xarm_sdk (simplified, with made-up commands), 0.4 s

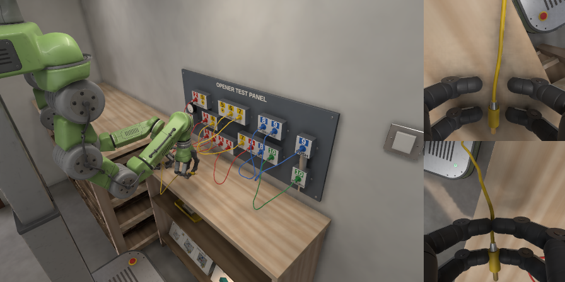R 418 -155 117, 0 0 -100, 94 35 0, 0, tips 19 -9 130, 18 5 131, -18 11 129, -18 -12 129. L 440 121 -2, 0 1 -100, -85 53 0, 24, tips 19 20 131, 18 -20 131, -18 -20 131, -18 20 131. Base. Camera -50 -914 805, 54 67 -51, 76 -65 -6
right.set_servo_cartesian([417.7, -154.6, 117.0, -179.8, 0.0, 110.4])
right.set_gripper_position(0)
right.move_thumb(18.6, -8.5, 130.4)
right.move_index(18.4, 4.7, 131.0)
right.move_middle(-18.4, 10.7, 129.2)
right.move_ring(-18.4, -12.3, 129.4)
left.set_servo_cartesian([439.6, 120.8, -2.4, 179.7, 0.2, -122.0])
left.set_gripper_position(164)
left.move_thumb(18.6, 20.3, 130.8)
left.move_index(18.4, -20.1, 130.5)
left.move_middle(-18.4, -20.1, 130.6)
left.move_ring(-18.4, 20.2, 130.5)
base.move(0.0, 0.0, 0.0)

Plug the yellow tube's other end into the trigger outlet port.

right.set_servo_cartesian([417.8, -154.8, 117.0, -179.8, 0.0, 110.4])
right.move_thumb(18.6, 1.2, 123.9)
right.move_index(18.4, -9.9, 120.5)
right.move_middle(-18.4, -2.5, 122.0)
right.move_ring(-18.4, 1.4, 122.1)
left.set_servo_cartesian([439.0, 118.9, -2.9, 179.7, 0.2, -121.5])
left.set_gripper_position(86)
left.move_thumb(18.6, 14.3, 130.8)
left.move_index(18.4, -14.0, 130.5)
left.move_middle(-18.4, -14.1, 130.6)
left.move_ring(-18.4, 14.2, 130.5)
